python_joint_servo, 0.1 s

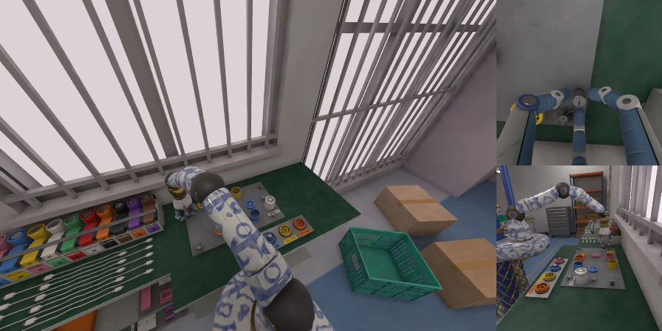R joints -14 63 9 63 -10 54 -41, 627 196 786, 0 0 -100, 41 91 0, 31, tips 0 -23 146, 21 12 147, -20 12 147. Torso joints 514. Base. Camera 18 116 1549, 70 -32 -63, -42 -91 0
arm.servo_j([-0.252, 1.095, 0.156, 1.108, -0.172, 0.948, -0.719])
arm.gripper.move(0.031)
arm.move_thumb(0.000, -0.023, 0.146)
arm.move_index(0.021, 0.012, 0.147)
arm.move_middle(-0.020, 0.012, 0.147)
torso.move(0.514)
base.move(0.000, 0.000, 0.000)

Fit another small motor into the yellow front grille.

arm.servo_j([-0.252, 1.095, 0.156, 1.109, -0.172, 0.948, -0.719])
arm.gripper.move(0.025)
arm.move_thumb(0.000, -0.019, 0.146)
arm.move_index(0.018, 0.010, 0.147)
arm.move_middle(-0.017, 0.009, 0.147)
